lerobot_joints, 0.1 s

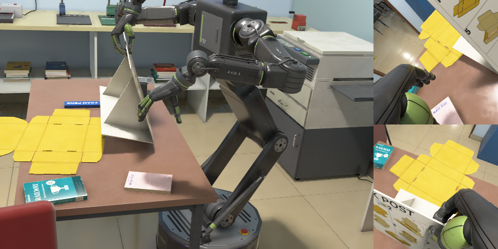R joints 83 24 -60 108 70 -99 99, 450 2 317, -21 44 -87, 92 -20 -32, 0, tips 15 43 122, 17 56 124, 5 55 124, -13 55 121, -27 56 108. L joints 51 76 -47 104 89 -60 -12, 473 351 196, 0 1 -100, -82 58 0, 96, tips 15 12 123, 21 -106 124, 4 -106 125, -13 -107 122, -28 -104 102. Torso joints 432. Base. Camera 1053 1533 762, -45 -79 -40, -88 47 8
{"right_j1.pos": 82.5, "right_j2.pos": 24.1, "right_j3.pos": -60.2, "right_j4.pos": 108.4, "right_j5.pos": 70.5, "right_j6.pos": -99.4, "right_j7.pos": 99.1, "right_grip.pos": 0, "right_thumb_x.pos": 15.1, "right_thumb_y.pos": 43.4, "right_thumb_z.pos": 122.1, "right_index_x.pos": 17.4, "right_index_y.pos": 55.8, "right_index_z.pos": 124.3, "right_middle_x.pos": 4.6, "right_middle_y.pos": 55.5, "right_middle_z.pos": 124.1, "right_ring_x.pos": -12.6, "right_ring_y.pos": 54.9, "right_ring_z.pos": 121.4, "right_little_x.pos": -27.3, "right_little_y.pos": 56.3, "right_little_z.pos": 108.3, "left_j1.pos": 50.6, "left_j2.pos": 75.7, "left_j3.pos": -47.0, "left_j4.pos": 104.1, "left_j5.pos": 89.2, "left_j6.pos": -60.2, "left_j7.pos": -12.5, "left_grip.pos": 100, "left_thumb_x.pos": 15.1, "left_thumb_y.pos": 12.0, "left_thumb_z.pos": 123.1, "left_index_x.pos": 21.1, "left_index_y.pos": -105.7, "left_index_z.pos": 124.2, "left_middle_x.pos": 4.0, "left_middle_y.pos": -106.2, "left_middle_z.pos": 125.3, "left_ring_x.pos": -12.5, "left_ring_y.pos": -106.9, "left_ring_z.pos": 121.5, "left_little_x.pos": -28.1, "left_little_y.pos": -104.4, "left_little_z.pos": 102.2, "t1.pos": 432.2, "forward.pos": 0.0, "left.pos": 0.0, "turn_left.pos": 0.0}

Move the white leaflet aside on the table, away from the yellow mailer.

{"right_j1.pos": 82.4, "right_j2.pos": 25.3, "right_j3.pos": -59.7, "right_j4.pos": 107.6, "right_j5.pos": 70.7, "right_j6.pos": -99.2, "right_j7.pos": 97.9, "right_grip.pos": 0, "right_thumb_x.pos": 18.6, "right_thumb_y.pos": 68.5, "right_thumb_z.pos": 109.1, "right_index_x.pos": 19.7, "right_index_y.pos": 39.4, "right_index_z.pos": 117.1, "right_middle_x.pos": 4.6, "right_middle_y.pos": 49.3, "right_middle_z.pos": 121.0, "right_ring_x.pos": -12.5, "right_ring_y.pos": 53.9, "right_ring_z.pos": 121.1, "right_little_x.pos": -26.9, "right_little_y.pos": 57.1, "right_little_z.pos": 108.8, "left_j1.pos": 50.6, "left_j2.pos": 75.7, "left_j3.pos": -47.0, "left_j4.pos": 104.1, "left_j5.pos": 89.2, "left_j6.pos": -60.2, "left_j7.pos": -12.4, "left_grip.pos": 100, "left_thumb_x.pos": 15.1, "left_thumb_y.pos": 12.0, "left_thumb_z.pos": 123.1, "left_index_x.pos": 21.1, "left_index_y.pos": -105.7, "left_index_z.pos": 124.2, "left_middle_x.pos": 4.0, "left_middle_y.pos": -106.2, "left_middle_z.pos": 125.3, "left_ring_x.pos": -12.5, "left_ring_y.pos": -106.9, "left_ring_z.pos": 121.5, "left_little_x.pos": -28.1, "left_little_y.pos": -104.4, "left_little_z.pos": 102.2, "t1.pos": 432.3, "forward.pos": 0.0, "left.pos": 0.0, "turn_left.pos": 0.0}
